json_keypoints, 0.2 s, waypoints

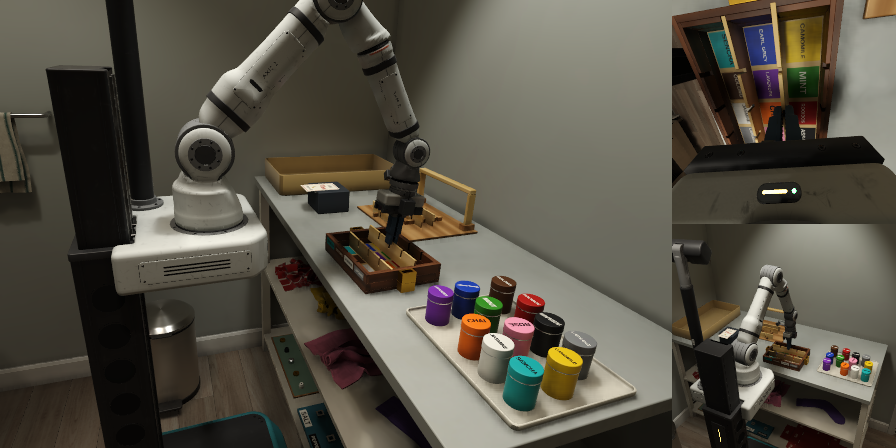R 491 -48 68, -14 -1 -99, 99 2 -14, 4. Base. Camera -27 -955 497, 35 87 -36, 93 -36 4
{"arm": {"points": [508.2, -47.1, 187.1, 479.3, -48.0, 70.0, 503.1, -47.6, 66.6]}, "base": [0.0, 0.0, 0.000]}

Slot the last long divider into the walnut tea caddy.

{"arm": {"points": [506.3, -47.0, 186.3, 482.1, -47.7, 68.3, 502.0, -47.4, 65.9]}, "base": [0.1, 0.0, 0.000]}
